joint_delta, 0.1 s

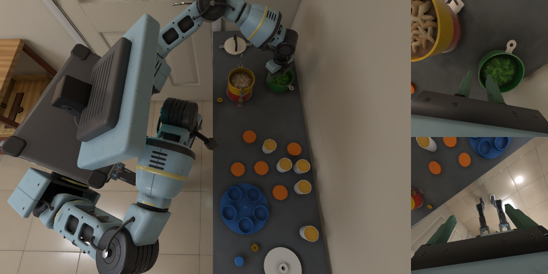R joints 142 4 -81 97 -64 97 -84, 361 57 294, 0 0 -100, 0 -100 0, 110. L joints -27 130 21 69 128 -65 143, 545 540 93, 0 0 -100, 56 83 0, 31. Torso joints 399. Base. Camera 521 -117 943, -18 30 -94, 93 37 -6

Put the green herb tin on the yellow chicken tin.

L500500500501499502500500 B500500500
